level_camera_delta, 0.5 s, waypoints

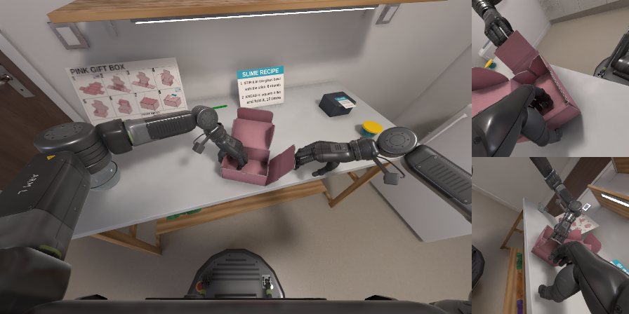R 238 443 290, -30 95 6, -93 -30 22, 57, tips 15 14 125, 21 86 125, 4 86 125, -13 86 122, -28 87 109. L -21 511 362, -10 99 3, -97 -10 23, 52, tips 15 -13 124, 21 -80 125, 4 -81 125, -13 -81 121, -27 -83 109. Base. Head 0 48. Camera 1332, 0 79 62, 100 0 0

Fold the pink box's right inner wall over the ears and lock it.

R431468518500500500503t500495500i500498500m500499500r500500500l500501500 L497514498500500504505t500500500i499490500m500500500r500500500l500500500 B500500500 E501501
